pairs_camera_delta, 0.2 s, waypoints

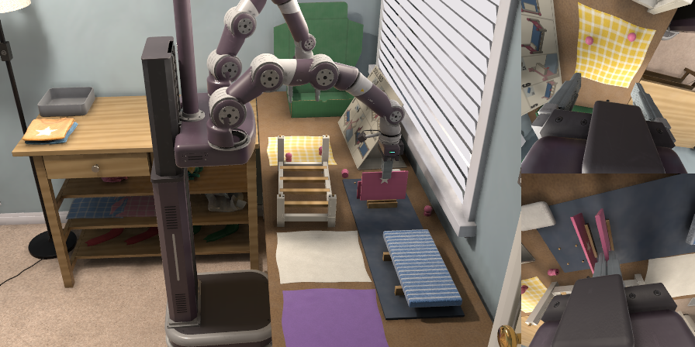R 416 1 1934, 2 87 50, 3 50 -87, 5. L 167 -292 2256, 2 87 50, -100 6 -7, 94. Base. Camera 1876, -2 -86 -50

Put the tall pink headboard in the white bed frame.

R: position x=+0 y=-4 z=-3 rotation rx=+0.5 ry=-0.3 rz=-0.4 grip=-5 | L: position x=+0 y=+0 z=+0 rotation rx=+0.1 ry=+0.0 rz=+0.0 | base forward=+0 left=+0 turn_left=+0.0
